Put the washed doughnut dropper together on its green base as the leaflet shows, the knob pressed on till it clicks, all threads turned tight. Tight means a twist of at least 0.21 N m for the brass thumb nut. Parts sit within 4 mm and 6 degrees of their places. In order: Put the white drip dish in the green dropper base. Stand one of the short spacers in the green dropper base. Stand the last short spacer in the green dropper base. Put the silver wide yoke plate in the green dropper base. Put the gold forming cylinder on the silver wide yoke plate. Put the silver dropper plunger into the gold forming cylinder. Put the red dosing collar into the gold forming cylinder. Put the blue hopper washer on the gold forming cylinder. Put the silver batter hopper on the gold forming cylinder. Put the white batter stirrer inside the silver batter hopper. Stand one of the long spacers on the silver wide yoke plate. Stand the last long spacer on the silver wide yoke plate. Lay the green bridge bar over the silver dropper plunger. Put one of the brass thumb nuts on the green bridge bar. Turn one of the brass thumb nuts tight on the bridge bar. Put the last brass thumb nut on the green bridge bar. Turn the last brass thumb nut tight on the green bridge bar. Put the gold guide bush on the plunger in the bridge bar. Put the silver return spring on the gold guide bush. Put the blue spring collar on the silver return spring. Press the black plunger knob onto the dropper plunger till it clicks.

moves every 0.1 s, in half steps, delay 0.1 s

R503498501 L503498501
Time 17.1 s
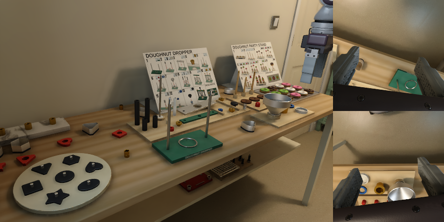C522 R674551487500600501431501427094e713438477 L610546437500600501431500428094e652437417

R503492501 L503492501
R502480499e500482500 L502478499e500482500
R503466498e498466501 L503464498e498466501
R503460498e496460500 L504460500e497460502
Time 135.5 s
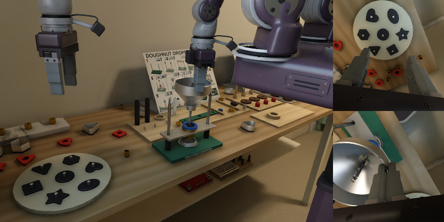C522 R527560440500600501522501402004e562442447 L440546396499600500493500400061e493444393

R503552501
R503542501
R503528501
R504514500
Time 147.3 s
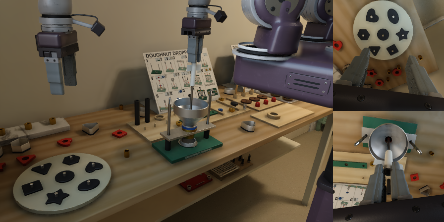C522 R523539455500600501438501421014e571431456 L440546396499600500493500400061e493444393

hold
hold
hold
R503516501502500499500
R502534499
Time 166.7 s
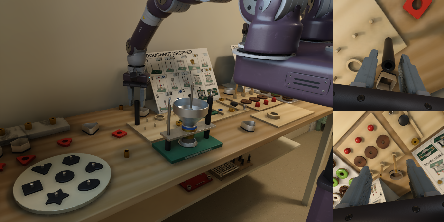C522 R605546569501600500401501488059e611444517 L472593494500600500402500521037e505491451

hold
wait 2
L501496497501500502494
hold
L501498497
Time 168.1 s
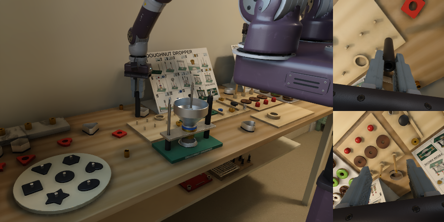C522 R605547569501600500401501488059e611444518 L474581492498600501403498525020e507478449

L542418430499528498500
L545422423498528497500
L547428420496528498500
L549432416497528499500
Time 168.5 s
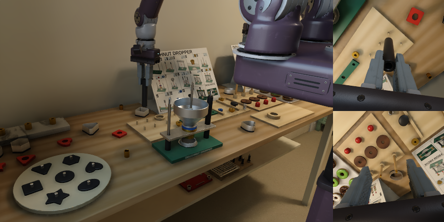C522 R605546569501600500401501488059e611444518 L483564478499600502410498543020e512455440

L553436414498526497500
L552438412498526497500
L548442417497526499500
L545446423497522499500
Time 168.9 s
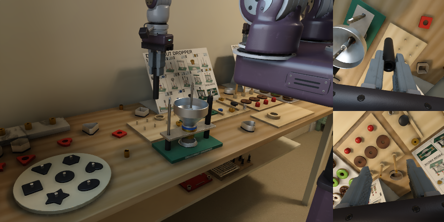C522 R605546569501600500401501488059e611444518 L494550460499600502420498560020e521437427

L539454434496518498500
L532464445498516497500
L522486463499512498500
L513504476
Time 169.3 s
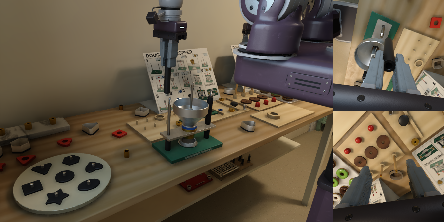C522 R605546569501600500401501488059e611444518 L503540446499600501430499571020e530427415

L506508487
hold
L501498497500502500500
hold
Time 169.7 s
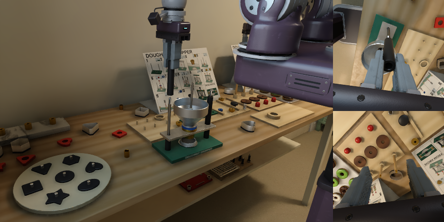C522 R605547569501600500401501488059e611444518 L504542443500600500432500573020e531427414

hold
L500500496
L500504496
L499508494
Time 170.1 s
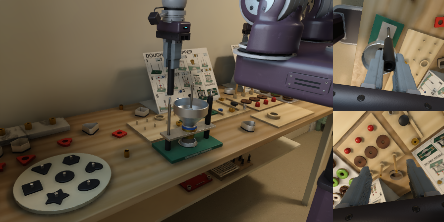C522 R605546569501600500401501488059e611444518 L504541443500600500432499574020e531427413

L499508494
L500508496
L501510497
L501510497
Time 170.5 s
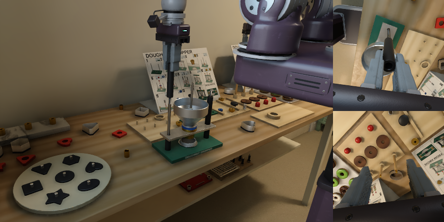C522 R605546569501600500401501488059e611444518 L504544443500600500432500574020e530428414

L501508497
L499508498
L499510498
L501510497
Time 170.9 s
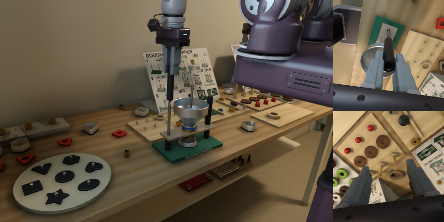C522 R605546569501600500401501488059e611444518 L504546443500600500432500574020e528429416

L501508497
L501508497
L501510497
L501510497
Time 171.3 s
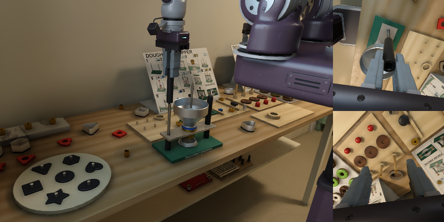C522 R605546569501600500401501488059e611444518 L504548443500600500432500574020e527430417

hold
hold
hold
L500520496
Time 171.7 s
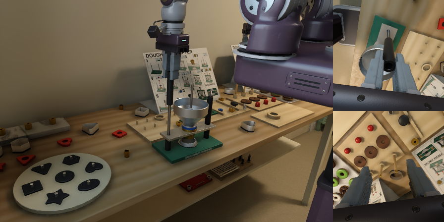C522 R605546569501600500401501488059e611444518 L504550443500600500432499574020e527431418

L500540496
L501550497
L501554497
L500554496
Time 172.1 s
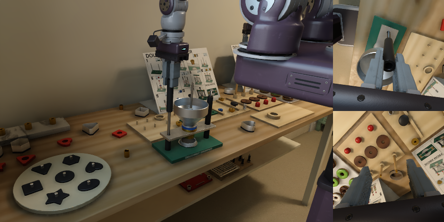C522 R605546569501600500401501488059e611444518 L504557443500600501432500574020e523436422

L500554496
L501556495
L501552495500500500500
L500542496
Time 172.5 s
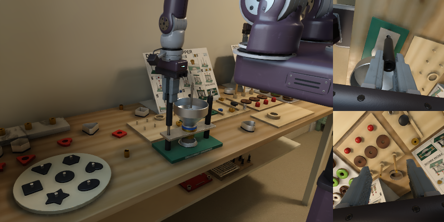C522 R605546569501600500401501488059e611444518 L504570443500600501432500574020e517446428

L500530496
L500516496
hold
hold
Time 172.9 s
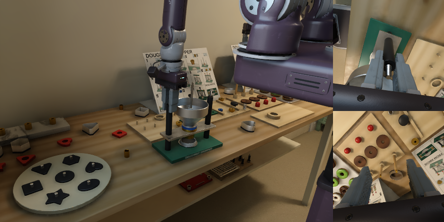C522 R605547569501600500401501488059e611444518 L504577443500600500432500574020e514452431

L500500496500500500513
hold
hold
hold
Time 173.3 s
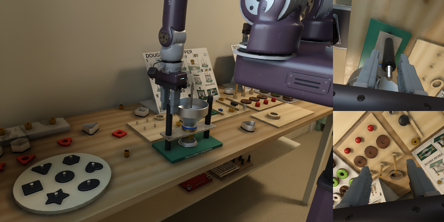C522 R605546569501600500401501488059e611444518 L504577443500600500432500574033e514452431

hold
hold
R491492489500492500500e500502500 L500472496500498500500e503474493
R478492479500480500500e487492487 L495448491500494500503
R459512464501466502500e477496489 L478452479500474500500
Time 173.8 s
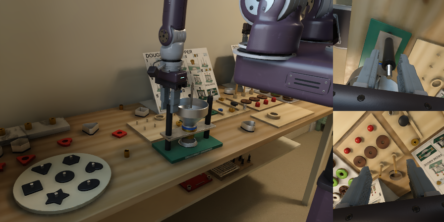C522 R604546568501600499401501486059e610444517 L504575443500600500432500573033e515450430

R444536450500454500500e465506493 L456464466500448500504
R431552441500444500500e457514498 L433468452500424500500
R424560437500436500500e451520500 L417466441500406500504
R423562435501432502500e443524499 L408464434498396501500e482488467
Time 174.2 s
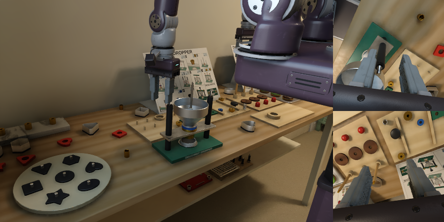C522 R593553559501600500411501454059e603445515 L495566436500600501410500544040e512443421

R422564433501432502500 L406464431497394499504
R424562434501430502500 L405462429500396500500
R424562434500428500500 L405462429498400501505
R423562435498428501500 L406464431497402502500
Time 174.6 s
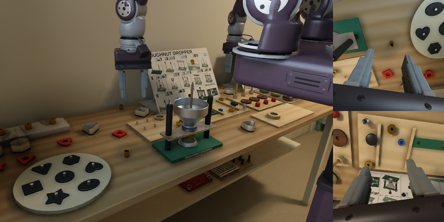C522 R575568545501600500446501416059e590451514 L475558421500600501405501468048e505440408

R423564435499428503500 L407464433498404501504
R421564436499428503500 L410464433498410501500
R424562437501428502500 L415466437498418501500
R426562437501430502500 L427472446498430501500
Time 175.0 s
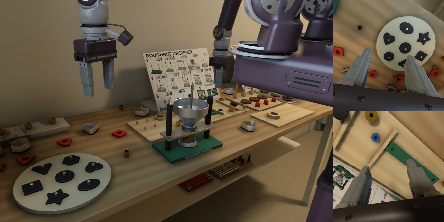C522 R558582531501600500499500400059e575462510 L455550407500600501449501414057e499440398

R428558441499434503500 L443478457498444501503
R438550449499442503500 L463494471497462502500
R450542460499454503500 L481510484498478501500
R468538475499470503500 L491508494
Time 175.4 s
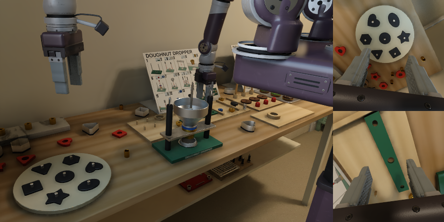C522 R542595518502600500547500412059e561473503 L442546397500600500490500401060e494444393

R484534486499484503500 L499500498499498503500
R495520496
hold
R501498502501500502500
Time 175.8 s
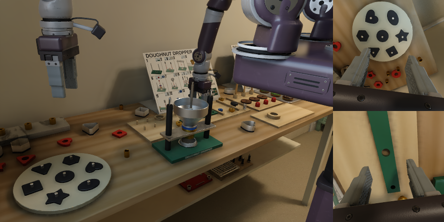C522 R537602514501600500560499420059e557480500 L440548396499600500494500400060e493445393

R502498499
hold
hold
hold
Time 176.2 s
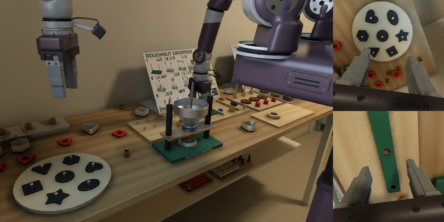C522 R537602514500600500560500420059e557480500 L440548396499600500494500400060e493445393

R504498502 L505498501
R505498504 L507496503
hold
hold
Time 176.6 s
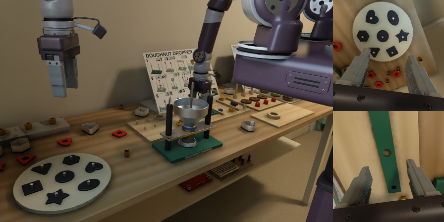C522 R537602515500600500560500420059e558480500 L440548397499600500494500400060e493445393

hold
R502518499500500500492
R502538499500500500489
R504544500
R503540501
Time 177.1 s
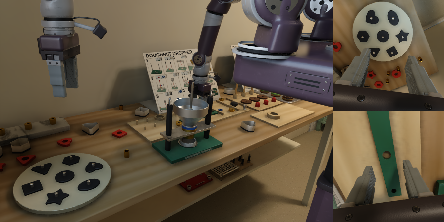C522 R537606515501600500560500420048e557485501 L441548396499600500494500400060e493445393

R502530499
R502518499
R503508501 L504498500
R503502501
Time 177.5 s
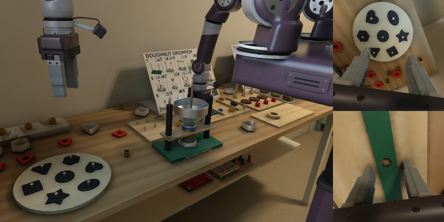C522 R537613515501600500560500420048e557491501 L440548397499600500494500400060e493445393

hold
R502498499500500500472
hold
R503498501
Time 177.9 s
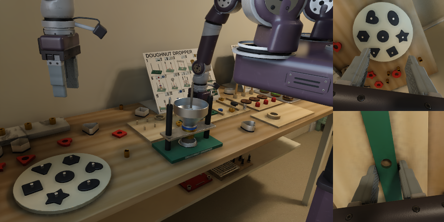C522 R537614515501600500560500420031e557492501 L441548397499600500494500400060e493445393

hold
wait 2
R500476496
R498454489
R494434471498502501500
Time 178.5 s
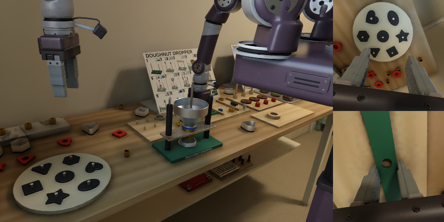C522 R537612514500600500560500420032e557490501 L441548397499600500494500400060e493445393

R490418452498504501500
R485406441499506498500
R485404437499504498500
R484402435499504498500
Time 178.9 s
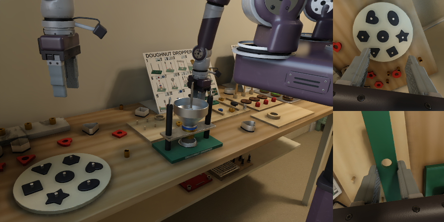C522 R535595505500600501557501418032e556473493 L441548397499600500494500400060e493445393

R485402437497504499500
R483402438497504499500
R484402435
R484402435499504498500
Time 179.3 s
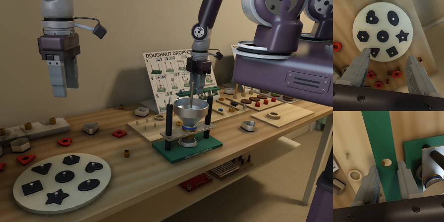C522 R531574491500600501555501416032e558454481 L441548397499600500494500400060e493445393

R482402436
R483406433498502501500
R481416430498502501500
R479448419497500499500
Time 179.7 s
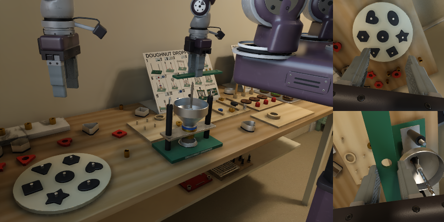C522 R527553477500600501552501415032e566439468 L441548397499600500494500400060e493445393

R476480411497496499500
R475504417499494498500
R481516430
R490524452498496501500
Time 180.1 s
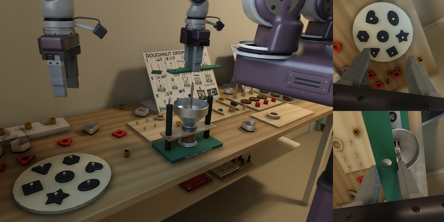C522 R522547459500600501554501416032e566437458 L441548397499600500494500400060e493445393

R496526474
R501516490
R502504499
hold
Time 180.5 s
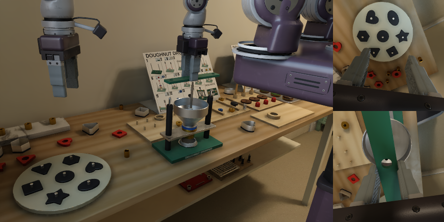C522 R520552452500600501556501417032e563441454 L441548397499600500494500400060e494445393

hold
R502512499
R502528499502500499500
R502536499
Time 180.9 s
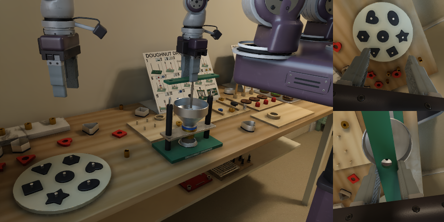C522 R520553452500600501556500417032e562442454 L441548397499600500494500400060e493445393

R503538501
R503530501
R504520500
R504510500
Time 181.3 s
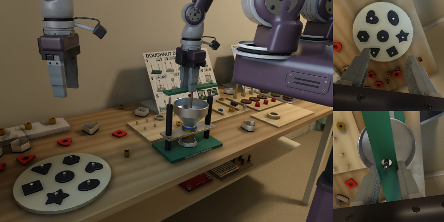C522 R520562452501600501556501417032e558447454 L441548397499600500494500400060e493445393

hold
hold
hold
R503498501
R503504501
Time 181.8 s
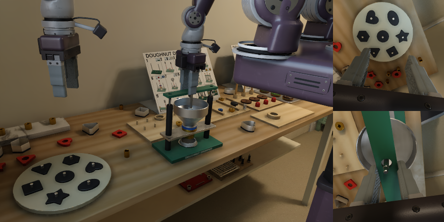C522 R520563452501600501556501417032e557448454 L441548397499600500494500400060e493445393

R504508500
R504508500
R503506501
R503506501
